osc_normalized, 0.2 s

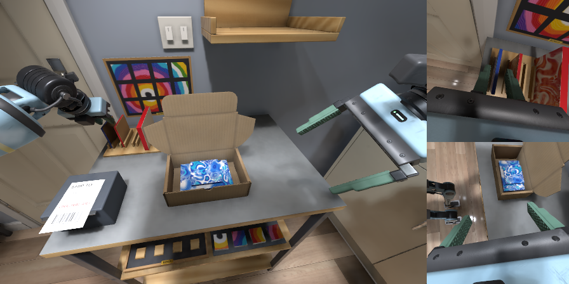R 401 -234 997, 24 59 -77, 95 2 31, 110. L 754 293 905, 61 -1 -79, -2 -100 -1, 29. Base. Camera 236 -13 1193, 76 -12 -64, -15 -99 0

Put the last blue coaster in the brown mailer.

[0.000, 0.000, 0.000, 0.000, 0.000, 0.000, -1.00, 0.064, -0.001, -0.086, 0.000, 0.000, 0.000, 0.47, 0.000, 0.000, 0.000]
